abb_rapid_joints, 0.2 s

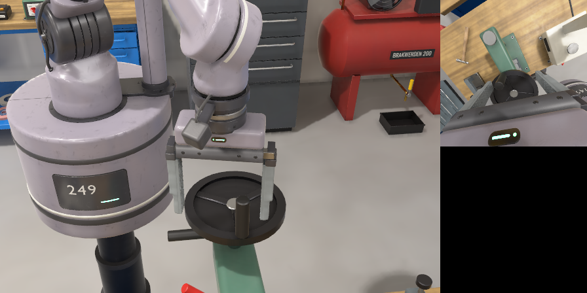R joints -30 25 100 -17 64 -154, 428 232 1412, 0 0 -100, -23 -97 0, 110. Torso joints 529. Camera 945 172 1883, -81 9 -58, 12 99 -1
MoveAbsJ [-30.2,25.3,99.7,-17.4,64.3,-154.1], vmax, fine, tool0;
g_MoveTo 110.0;
Set_torso [528.7];

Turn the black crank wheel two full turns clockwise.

MoveAbsJ [-28.6,25.8,102.0,-16.3,60.9,-154.6], vmax, fine, tool0;
